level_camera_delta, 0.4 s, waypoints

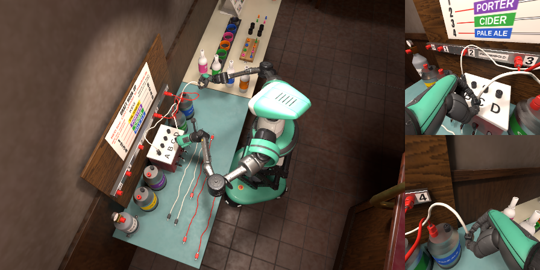R -78 1558 1160, -54 82 -20, -46 -8 89, 6, tips 15 31 124, 16 59 125, 7 45 63, -10 43 56, -22 42 51. L -211 1567 764, -31 83 47, 89 9 44, 6, tips 14 -30 124, 16 -58 125, 6 -45 63, -10 -43 56, -22 -42 51. Base. Camera 1857, -4 89 45, 100 4 0

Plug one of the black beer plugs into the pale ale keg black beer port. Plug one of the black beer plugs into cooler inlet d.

R434508498484510516494t506536483i507467481m500499500r500499500l500500500 L449508542524491503494t505465484i507534482m500500500r500500500l500500500 B500500500
